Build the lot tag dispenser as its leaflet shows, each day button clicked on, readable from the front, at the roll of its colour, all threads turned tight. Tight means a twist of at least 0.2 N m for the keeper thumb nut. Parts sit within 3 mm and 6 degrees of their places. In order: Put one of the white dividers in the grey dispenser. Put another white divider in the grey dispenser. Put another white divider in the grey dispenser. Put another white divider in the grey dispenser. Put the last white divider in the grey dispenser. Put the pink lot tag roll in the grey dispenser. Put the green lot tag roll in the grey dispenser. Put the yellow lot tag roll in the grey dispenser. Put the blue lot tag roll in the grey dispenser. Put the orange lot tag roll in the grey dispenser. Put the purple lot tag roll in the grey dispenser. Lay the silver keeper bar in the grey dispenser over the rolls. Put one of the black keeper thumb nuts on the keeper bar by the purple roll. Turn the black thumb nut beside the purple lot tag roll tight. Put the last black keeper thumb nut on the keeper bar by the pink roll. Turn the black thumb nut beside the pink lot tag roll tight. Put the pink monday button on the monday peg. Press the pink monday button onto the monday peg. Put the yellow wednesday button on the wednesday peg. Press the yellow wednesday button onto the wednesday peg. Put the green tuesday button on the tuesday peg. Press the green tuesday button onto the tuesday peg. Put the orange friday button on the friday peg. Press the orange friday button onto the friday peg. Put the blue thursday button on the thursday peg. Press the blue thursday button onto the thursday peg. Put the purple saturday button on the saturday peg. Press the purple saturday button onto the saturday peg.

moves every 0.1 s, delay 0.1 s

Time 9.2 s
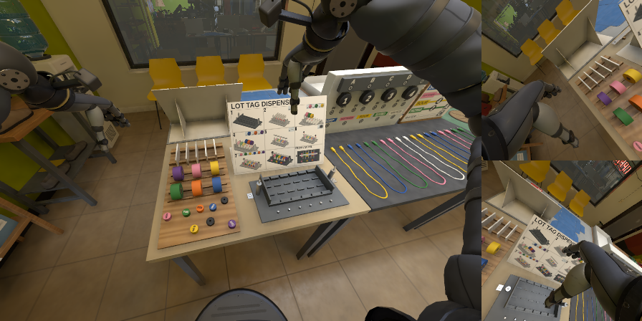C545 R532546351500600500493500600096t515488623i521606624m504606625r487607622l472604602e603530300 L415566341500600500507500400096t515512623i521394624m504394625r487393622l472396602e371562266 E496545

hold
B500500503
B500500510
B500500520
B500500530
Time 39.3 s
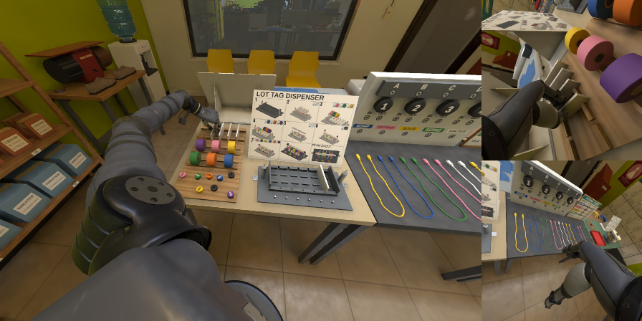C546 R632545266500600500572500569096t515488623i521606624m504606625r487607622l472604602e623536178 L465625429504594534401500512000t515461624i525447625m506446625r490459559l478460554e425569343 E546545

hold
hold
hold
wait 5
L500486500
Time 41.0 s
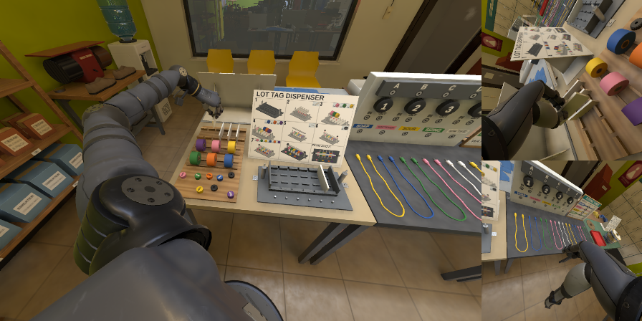C546 R632545266500600500572500569096t515488623i521606624m504606625r487607622l472604602e623536178 L472599419504594534401500511000t514460624i521446625m506446625r490459559l480462554e414556337 E546545

L530500454
L530500455499500498500
L530501456
L531501457
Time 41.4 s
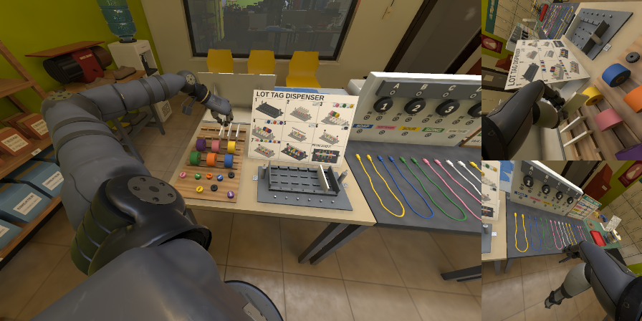C546 R632545266500600500572500569096t515488623i521606624m504606625r487607622l472604602e623536178 L485598399505594534401501511000t514460624i521446625m506446625r490459559l480462554e407547330 E546545

L533500458500501499500
L535499460
L537499462499501499500
L540500464
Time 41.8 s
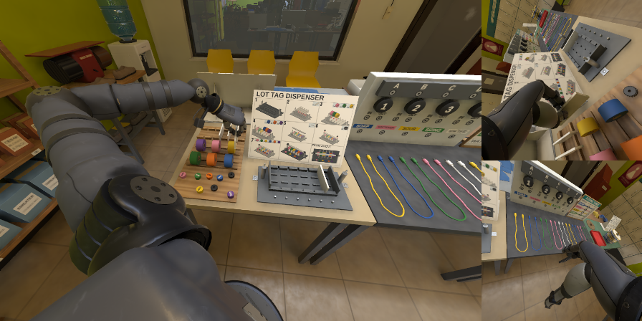C546 R632545266500600500572500569096t515488623i521606624m504606625r487607622l472604602e623536178 L499598381506594534401502512000t514460624i521446625m506446625r490459559l480462554e406544328 E546545

L542500467499500498500
L544500470
L545500473e532541525
L548500477500500499500
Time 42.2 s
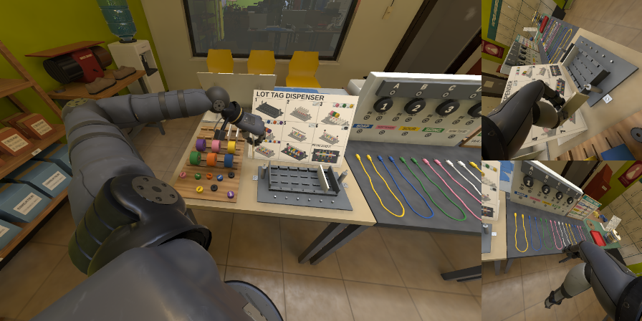C546 R632545266500600500572500569096t515488623i521606624m504606625r487607622l472604602e623536178 L516598367507594533401504512000t514460624i521446625m506446625r490459559l480462554e413555336 E546545

L550499479500501499500
L550500482
L551500485500500499500
L551500486
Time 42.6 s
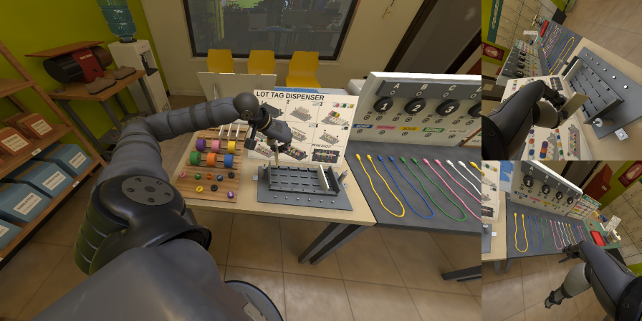C546 R632545266500600500572500569096t515488623i521606624m504606625r487607622l472604602e623536178 L537598358508594532401504513000t514460624i521446625m506446625r490459559l480462554e433572346 E546545

L551500486500500499500
L551504487
L549510487
L539522490500501499500
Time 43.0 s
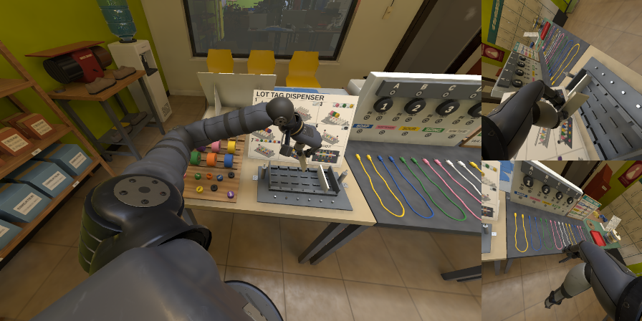C546 R632545266500600500572500569096t515488623i521606624m504606625r487607622l472604602e623536178 L559599352509594532401505513000t514460624i521446625m506446625r490459559l480462554e457582350 E546545

L528533493
L515538496500500499500
L505535498
L500526500
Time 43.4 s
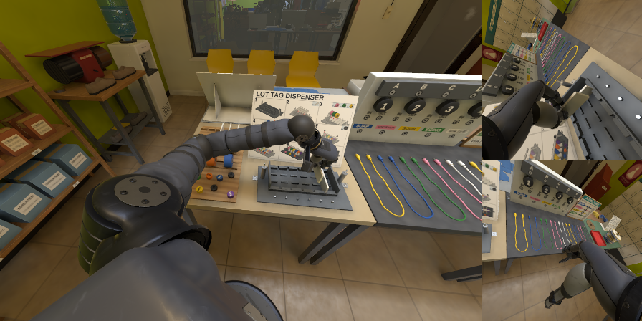C546 R632545266500600500572500569096t515488623i521606624m504606625r487607622l472604602e623536178 L572611348510594532401506513000t514460624i521446625m506446625r490459559l480462554e468589347 E546545

L499518500
L499510500
hold
hold
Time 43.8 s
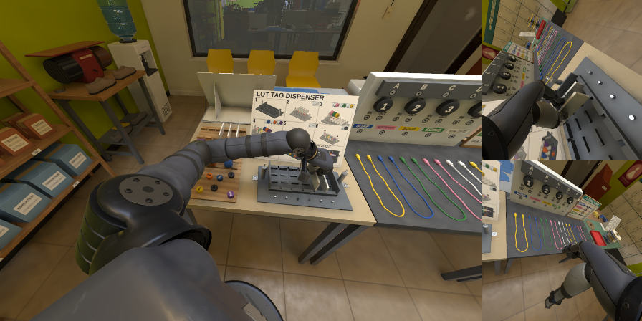C546 R632545266500600500572500569096t515488623i521606624m504606625r487607622l472604602e623536178 L573620348510594532401506513000t514460624i521446625m506446625r490459559l480462554e467592346 E546545

hold
hold
L500500500500501500500
L500502500499504501500
L500504500498505501500
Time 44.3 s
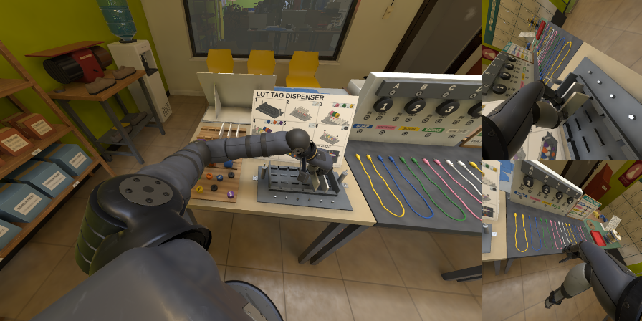C546 R632545266500600500572500569096t515488623i521606624m504606625r487607622l472604602e623536178 L573620348510594531401506514000t514460624i521446625m506446625r490459559l480462554e467592346 E546545

L500505500
L500505500499502500500
L499506500500501500500
L499506500
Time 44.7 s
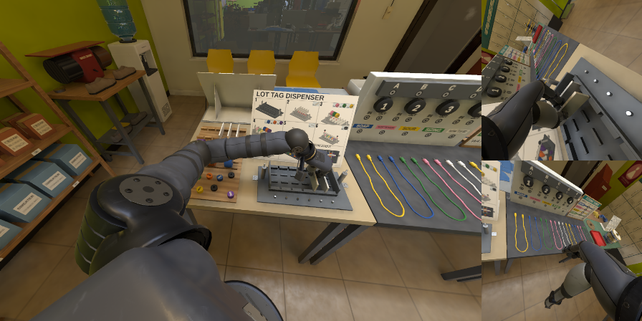C546 R632545266500600500572500569096t515488623i521606624m504606625r487607622l472604602e623536178 L573622348511595529402506519000t514460624i521446625m506446625r490459559l480462554e466592346 E546545

L500506500
L500505500
L500505500
L500504500
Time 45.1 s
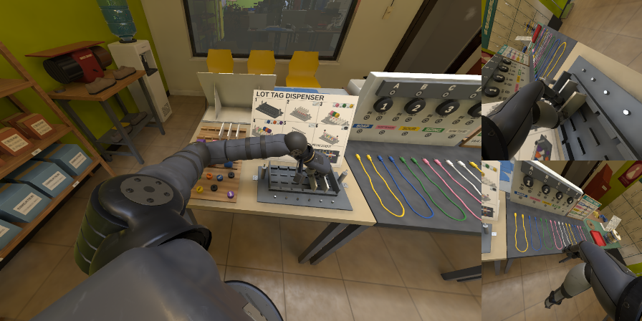C546 R632545266500600500572500569096t515488623i521606624m504606625r487607622l472604602e623536178 L573625348511595529402506519000t514460624i521445625m506446625r490459559l480462554e466593345 E546545

hold
hold
Lt504472486i499515493m499514492l500501500
Lt501490496i500505498m500505497l499500500
Lt500501500i500499500m499499500l500499500
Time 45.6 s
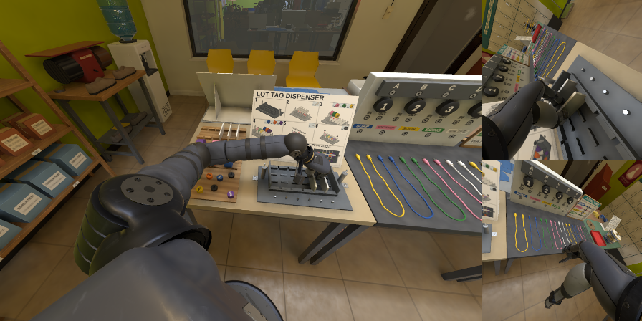C546 R632545266500600500572500569096t515488623i521606624m504606625r487607622l472604602e623536178 L573625349511595529402506519000t515461624i521445625m506446625r490459559l480462554e466594345 E546545

Lt499502500i499498500m497498500l501499500
Lt500503500i499497500m499497500l501500500
Lt500503500i499496500m500496500
Lt500507500i500493500m500492500r500500503l500500502
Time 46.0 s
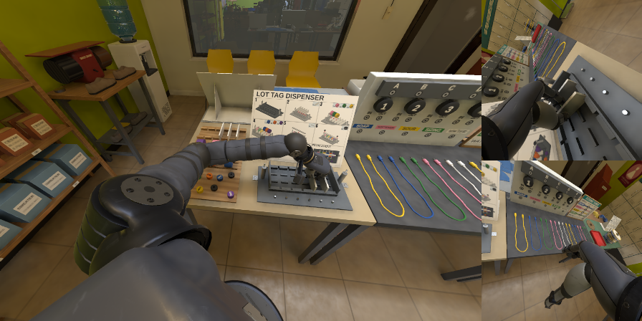C546 R632545266500600500572500569096t515488623i521606624m504606625r487607622l472604602e623536178 L573625348511595529402506519005t514464624i521443625m505444625r490459558l479461554e466594345 E546545

Lt500505500i502495500m500494500r500501504l500500502
Ll500499504
Lm501499500r500501503
L500498500i501500500l500499503
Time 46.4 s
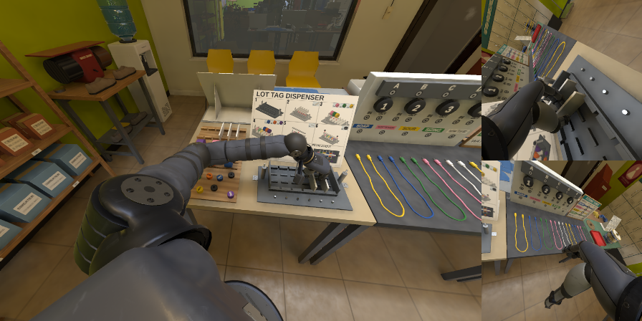C546 R632545266500600500572500569096t515488623i521606624m504606625r487607622l472604602e623536178 L573626348511595529402506519017t514469624i523437625m506437625r490460562l479461556e466594345 E546545

L500487500r500500502l500500502e502492504
L499473500r500500502e502486507
L493461503
L484457505r500499501
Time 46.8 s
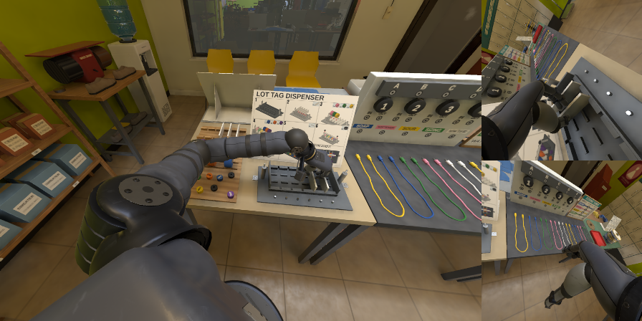C546 R632545266500600500572500569096t515488623i521606624m504606625r487607622l472604602e623536178 L572620348511595529402506519018t514469624i524437625m507437625r490461564l478461559e466591346 E546545

L471465509r500499501
L460477513499499501500
L453489516
L451496517500499501500
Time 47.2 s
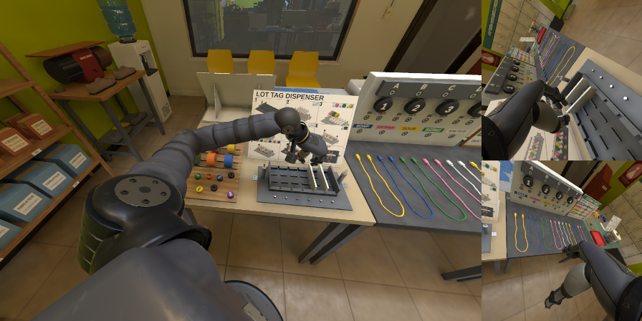C546 R632545266500600500572500569096t515488623i521606624m504606625r487607622l472604602e623536178 L561606352511595529402505518018t514469624i524437625m507437625r490460566l478461559e457583349 E546545

L450500517500499501500
L451500517
L451500518499499501500
L452500520
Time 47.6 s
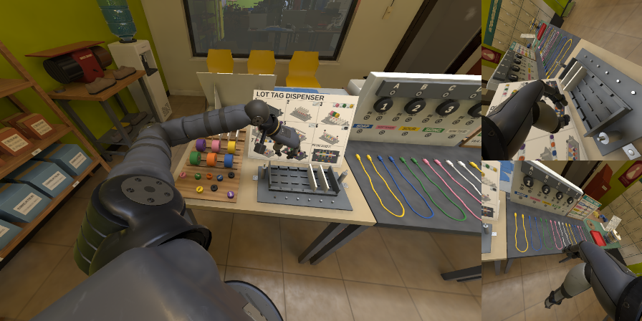C546 R632545266500600500572500569096t515488623i521606624m504606625r487607622l472604602e623536178 L540605359510595529402505517018t514469624i524437625m507437625r490460566l478461559e435575346 E546545

L453500523
L455500526499499502500
L456500529
L458500531
